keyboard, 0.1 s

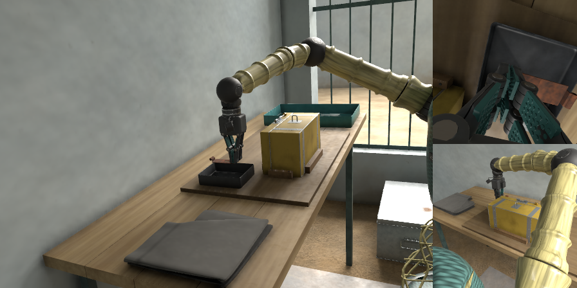R 25 424 1258, 1 100 0, -89 1 45, 1. Base. Camera 529, -3 28 96, 100 10 0

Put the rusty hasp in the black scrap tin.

> a1 f1 s1 x1
